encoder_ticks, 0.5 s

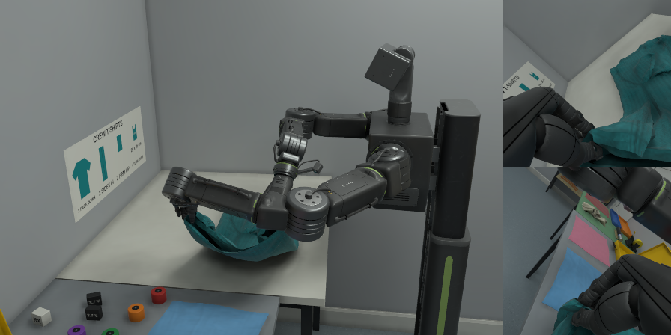R joints 96 -17 -87 85 78 -53 27, 335 312 213, 2 10 -100, 17 98 10, 0, tips 12 32 105, 18 41 105, 4 40 106, -11 38 102, -23 39 92. L joints 81 60 -69 67 127 -78 -67, 570 332 212, 8 -23 -97, -31 92 -25, 0, tips 12 -31 105, 18 -44 106, 1 -43 106, -11 -39 102, -23 -40 92. Torso joints 653. Base. Camera 105 1427 775, 25 -91 -34, -97 -25 -3
3143,1860,1063,3012,2931,1447,2354,0,12,32,105,18,41,105,4,40,106,-11,38,102,-23,39,92,2970,2732,1257,2813,3499,1160,1284,0,12,-31,105,18,-44,106,1,-43,106,-11,-39,102,-23,-40,92,653,0,0,2048

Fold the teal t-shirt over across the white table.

3184,1936,1063,3102,2952,1459,2387,0,17,67,86,15,21,95,4,30,100,-11,38,102,-23,39,92,2994,2721,1255,2873,3476,1189,1364,0,17,-67,85,15,-22,95,4,-33,100,-10,-38,103,-23,-40,92,654,0,0,2048
